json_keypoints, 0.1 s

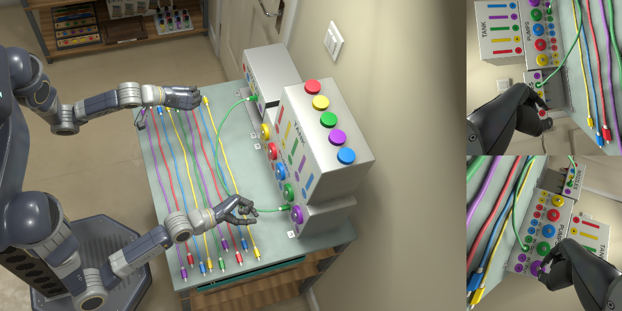R 610 -226 969, 79 -49 -35, 57 81 13, 0, tips 15 37 123, 16 57 124, 6 43 73, -10 40 65, -22 39 58. L 549 224 1005, 62 55 -56, -72 68 -12, 7, tips 15 -31 125, 16 -62 126, 7 -44 74, -10 -40 67, -21 -40 59. Base. Camera 331 -653 2194, 20 46 -87, 95 -30 6
{"right": {"points": [514.8, -166.5, 1011.7, 604.4, -234.0, 968.0, 615.7, -217.7, 970.6], "thumb": [15.3, 37.2, 122.8], "index": [16.3, 56.8, 123.9], "middle": [6.1, 43.4, 73.4], "ring": [-9.7, 40.0, 65.1], "little": [-21.5, 39.3, 58.3]}, "left": {"points": [474.5, 157.4, 1072.4, 538.8, 233.1, 1003.7, 558.6, 214.4, 1007.0], "thumb": [15.1, -30.7, 124.5], "index": [15.6, -62.5, 125.8], "middle": [6.6, -43.8, 73.8], "ring": [-9.8, -40.5, 66.5], "little": [-20.9, -39.5, 59.4]}, "base": [0.0, 0.0, 0.000]}

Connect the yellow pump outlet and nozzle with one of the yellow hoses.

{"right": {"points": [519.3, -158.5, 1000.8, 596.4, -241.6, 958.8, 615.0, -221.8, 962.9], "thumb": [14.4, 30.5, 124.6], "index": [15.1, 62.9, 125.6], "middle": [6.1, 43.3, 74.9], "ring": [-9.8, 40.1, 66.2], "little": [-21.4, 39.4, 59.3]}, "left": {"points": [473.5, 156.6, 1053.2, 524.5, 241.5, 984.0, 546.8, 226.5, 987.3], "thumb": [15.3, -30.7, 124.6], "index": [15.7, -62.8, 125.9], "middle": [6.6, -43.5, 73.7], "ring": [-9.8, -40.5, 66.7], "little": [-20.6, -39.5, 59.4]}, "base": [0.1, 0.0, 0.000]}
